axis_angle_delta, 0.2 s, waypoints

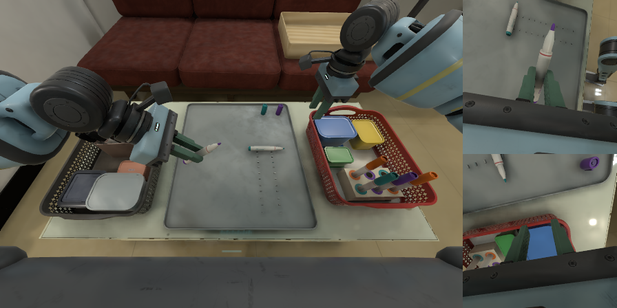R 658 -256 131, -2 0 -100, 100 1 -2, 36. L 488 80 160, 2 -66 -75, -100 -2 -1, 15. Base. Head 0 60. Camera 310 0 468, 50 0 -87, 0 -100 0

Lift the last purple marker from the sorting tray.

right position: 4.8 2.9 -2.5; rotation: 0.55 -0.83 0.11 1.1
left position: -0.3 2.8 1.4; rotation: -1.00 0.00 0.00 5.5; gripper: 0.0
base: 0.0 0.0 0.0
head: -0.1 0.0
